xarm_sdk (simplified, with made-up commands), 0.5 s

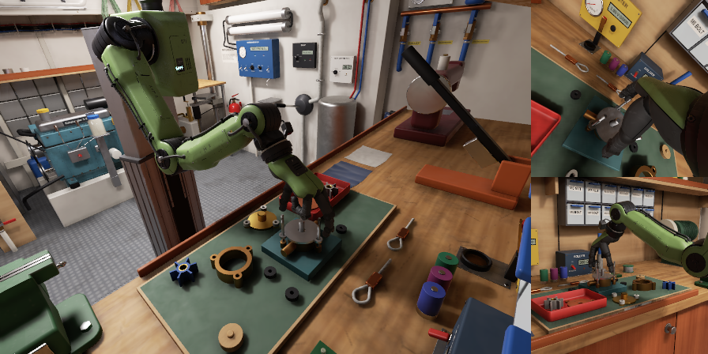R 630 -274 1000, -1 -3 -100, 95 -31 0, 96, tips 15 -12 123, 24 106 124, 6 107 125, -10 41 66. Camera 772 -700 1347, -41 77 -48, 90 44 -6
arm.set_servo_cartesian([630.3, -274.3, 1000.0, 179.9, 1.9, 71.9])
arm.set_gripper_position(850)
arm.move_thumb(14.6, -12.0, 122.5)
arm.move_index(23.6, 105.7, 124.0)
arm.move_middle(6.0, 106.6, 125.1)
arm.move_ring(-10.1, 40.7, 65.8)

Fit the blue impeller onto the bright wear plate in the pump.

arm.set_servo_cartesian([630.9, -273.7, 1046.9, 180.1, 2.1, 72.0])
arm.move_thumb(14.6, -12.1, 122.5)
arm.move_index(24.0, 106.6, 124.2)
arm.move_middle(5.9, 107.0, 125.0)
arm.move_ring(-10.1, 40.7, 65.9)
